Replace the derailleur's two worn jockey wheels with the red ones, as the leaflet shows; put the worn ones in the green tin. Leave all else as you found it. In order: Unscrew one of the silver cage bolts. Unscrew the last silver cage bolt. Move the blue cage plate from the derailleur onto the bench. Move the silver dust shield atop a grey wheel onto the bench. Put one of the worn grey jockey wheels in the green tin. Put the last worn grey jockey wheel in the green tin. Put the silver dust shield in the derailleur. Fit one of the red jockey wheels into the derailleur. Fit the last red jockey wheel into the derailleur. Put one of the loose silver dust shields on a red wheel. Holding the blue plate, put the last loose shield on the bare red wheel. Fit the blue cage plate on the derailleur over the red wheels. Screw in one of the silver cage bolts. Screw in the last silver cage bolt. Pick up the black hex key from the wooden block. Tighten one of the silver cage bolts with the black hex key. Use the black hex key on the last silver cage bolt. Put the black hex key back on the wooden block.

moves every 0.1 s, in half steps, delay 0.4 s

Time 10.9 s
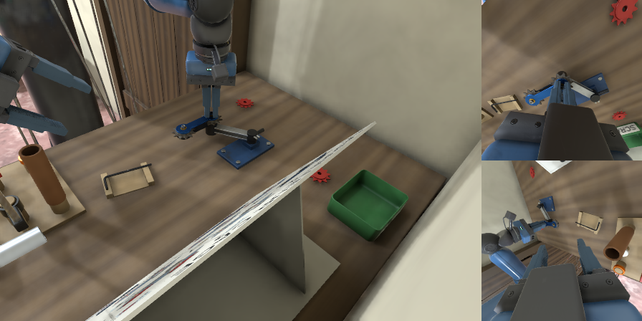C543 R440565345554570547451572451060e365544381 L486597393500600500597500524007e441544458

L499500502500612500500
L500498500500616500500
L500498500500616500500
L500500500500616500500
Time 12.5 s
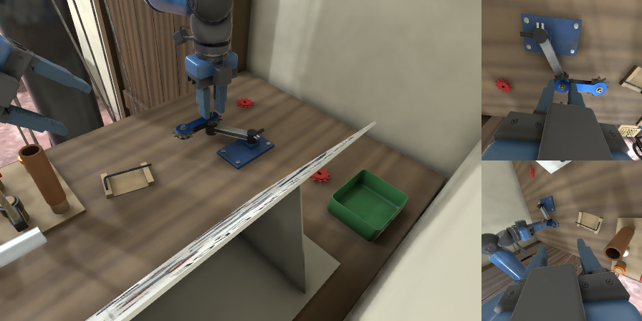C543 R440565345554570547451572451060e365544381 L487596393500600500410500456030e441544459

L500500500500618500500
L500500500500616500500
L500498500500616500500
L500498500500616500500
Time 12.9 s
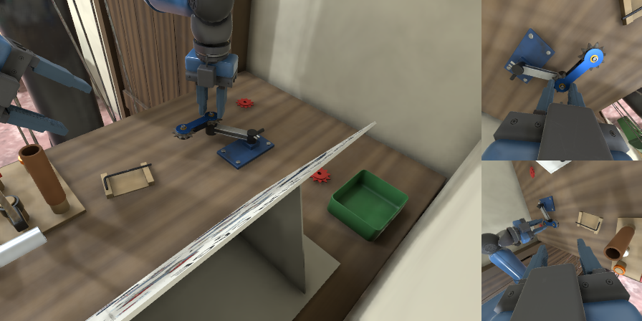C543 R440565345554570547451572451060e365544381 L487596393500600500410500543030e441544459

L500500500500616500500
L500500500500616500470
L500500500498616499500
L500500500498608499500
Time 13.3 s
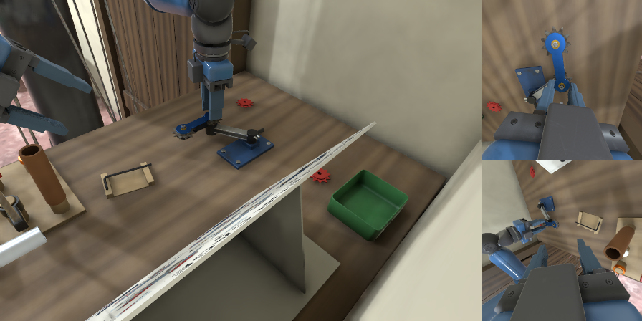C543 R440565345554570547451572451060e365544381 L487596393500600500477500597030e441544458

L499500502500566500500
L500498500500522500500
L500498500500504500500
hold
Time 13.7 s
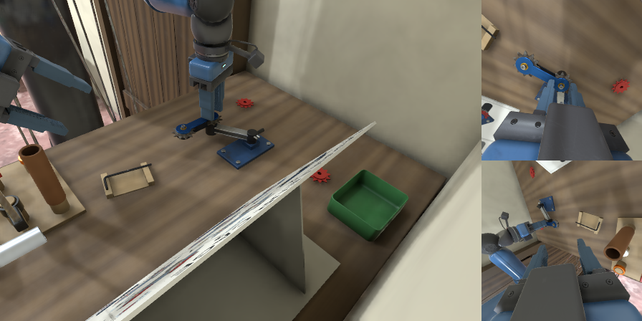C543 R440565345554570547451572451060e365544381 L487596393500600500559500580030e441544459

hold
hold
L502498501500450500500
L502498501500400500500
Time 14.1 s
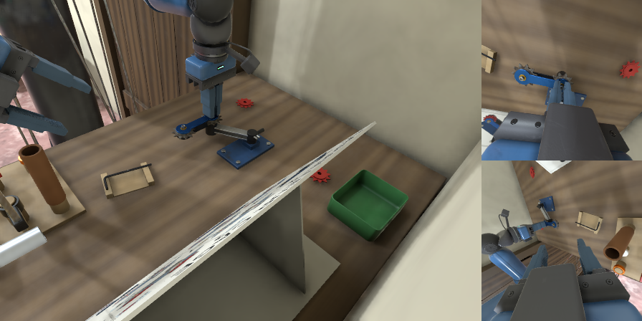C543 R440565345554570547451572451060e365544381 L486596393500600500568500574007e441544459

L502498501500384500500
L502498501500384500500
L502498501500382500500
L502500501500382500500
L502500501502382501500
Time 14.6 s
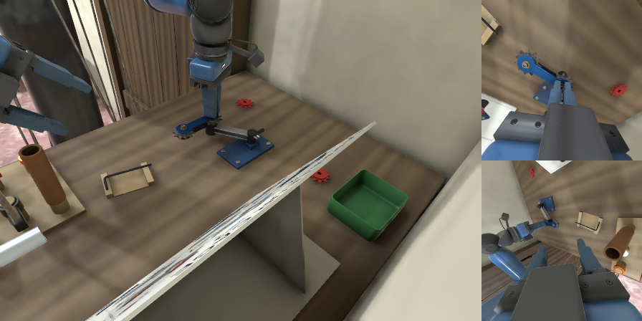C543 R440565345554570547451572451060e365544381 L486596393500600500515500599007e441544459

L502500501502382501500
L502500501501382498500
L502500501501382498500
L503500500500382500500
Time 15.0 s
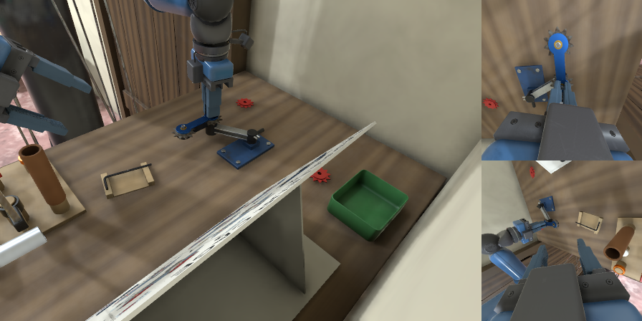C543 R440565345554570547451572451060e365544381 L486596393500600499433500574007e441544459

L503500500500382500500
L503500500500382500500
L503500500500382500500
L503500500500382500500
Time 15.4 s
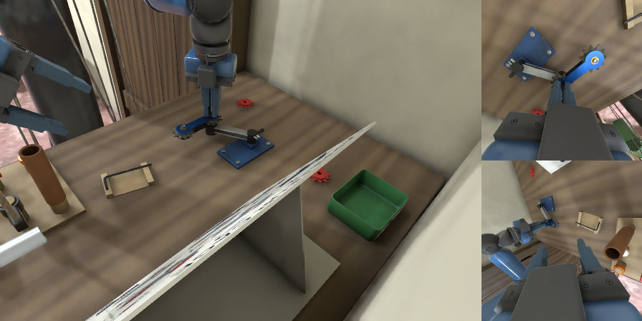C543 R440565345554570547451572451060e365544381 L486596393500600500400500494007e441544459

L503500500500382500500
L503500500500382500500
L503500500500382500500
L503500500501382498500
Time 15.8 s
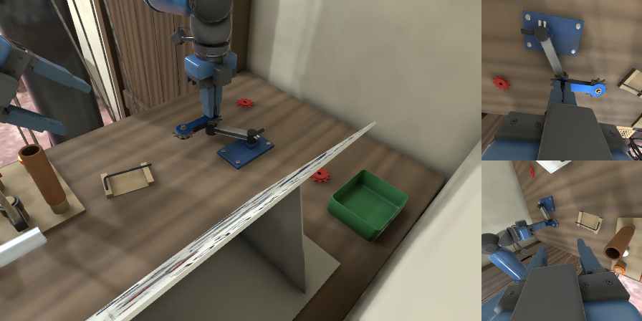C543 R440565345554570547451572451060e365544381 L486596393500600500442500418007e441544459

L503500500501382498500
L503500502500382500500
L503500502500382500500
L502500501501382498500
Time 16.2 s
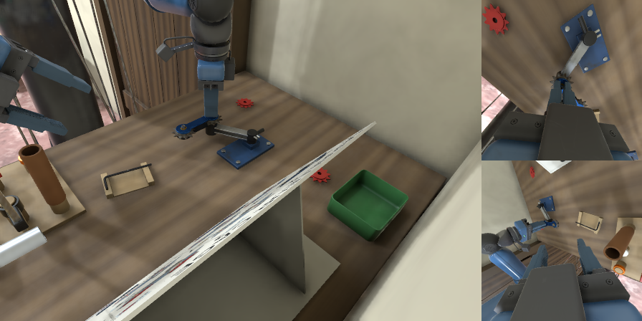C543 R440565345554570547451572451060e365544381 L486596393500600500527500404007e441544459

L502500501501382498500
L502500501500382500500
L502500501500390500523
L502500501501430498500
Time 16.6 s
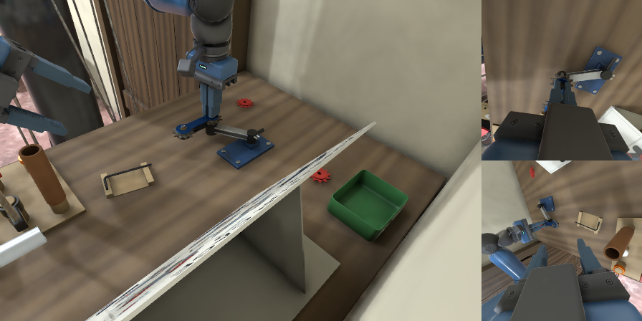C543 R440565345554570547451572451060e365544381 L486596393500600500592500461007e441544459

L502500501501478498500
L502500501500540500500
L502500501500592500500
L500500500500614500500
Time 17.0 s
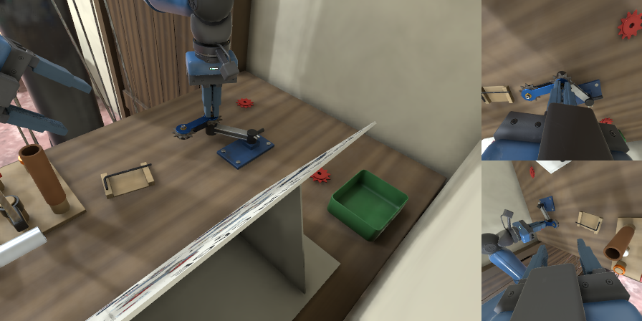C543 R440565345554570547451572451060e365544381 L486596393500600500594500533007e441544459

L500500500500616500500
L500500500500616500500
L500500500500618500500
L500500500500618500500
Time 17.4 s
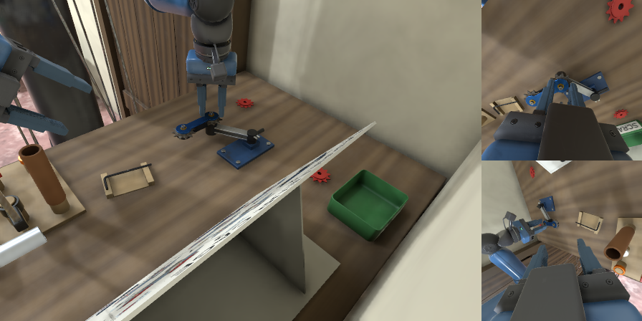C543 R440565345554570547451572451060e365544381 L487596393500600500598500478030e441544459

L500498500500616500500
L500498500500616500500
L500500500500616500500
L499500502500616500500
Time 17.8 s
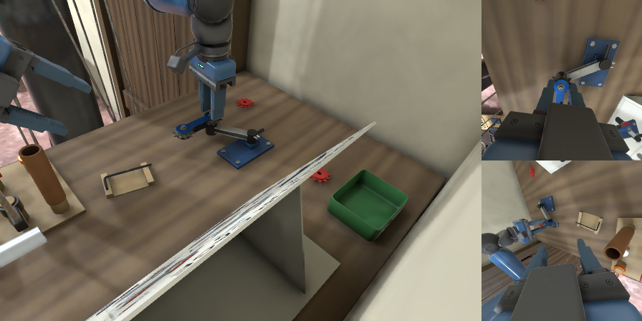C543 R440565345554570547451572451060e365544381 L487596393500600500544500410030e441544459

L499500502500616500500
L500500500500616500500
L500500500500616500500
L500500500500616500500
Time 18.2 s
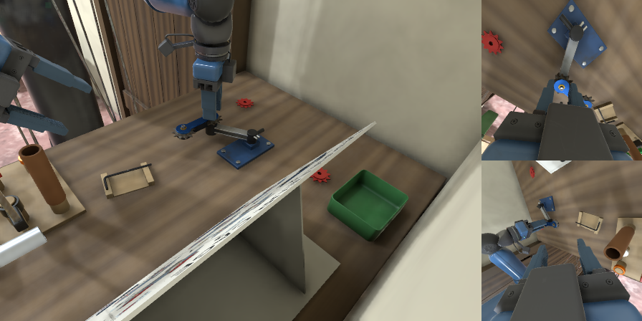C543 R440565345554570547451572451060e365544381 L487596393500600500457500410030e441544459

L500498500500616500500
L500498500500616500500
L500500500500616500500
L500500500500616500500
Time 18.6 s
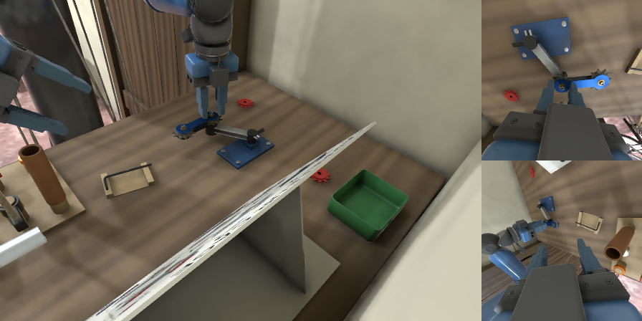C543 R440565345554570547451572451060e365544381 L487596393500600500403500477030e441544459

L500500500500616500500
L500500500500616500500
L500500500500616500500
L500498500498616499500
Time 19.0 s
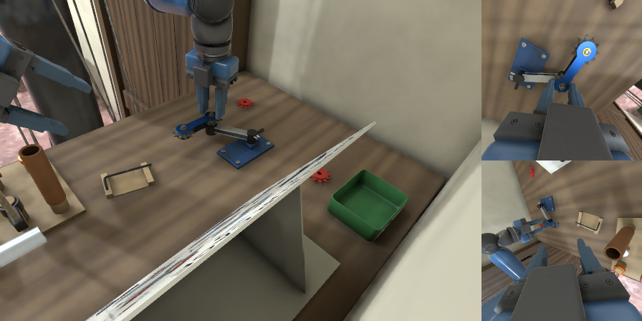C543 R440565345554570547451572451060e365544381 L487596393500600500421500562030e441544458

L500498500498618499470
L499500502500616500500
L500500500500608500500
L500500500500568500500
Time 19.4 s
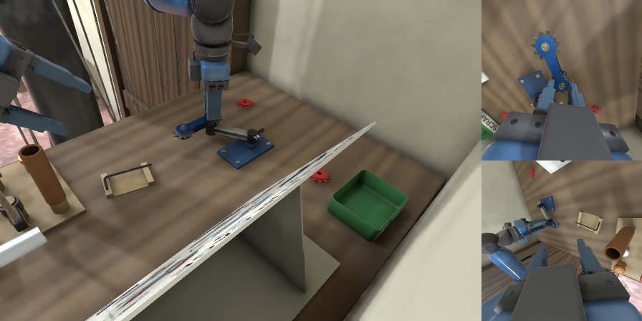C543 R440565345554570547451572451060e365544381 L487596393500600500499500600030e441544459

hold
hold
hold
hold
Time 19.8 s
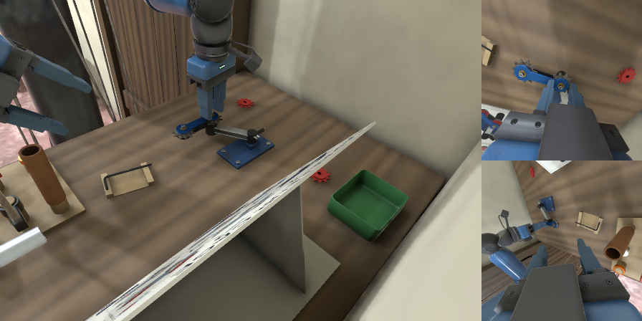C543 R440565345554570547451572451060e365544381 L487596393500600500566500575018e441544459

hold
L502500501500450500500
L502500501500402500500
L502500501501386498500
L502500501501382498500
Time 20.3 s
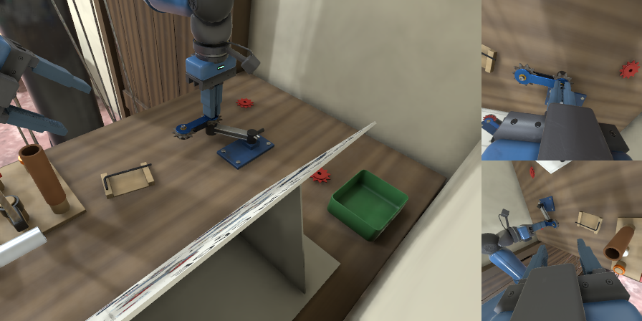C543 R440565345554570547451572451060e365544381 L486596393500600500567500574007e441544459

L502500501500384500500
L502500501500384500500
L500500500500384500500
L500500500500384500500
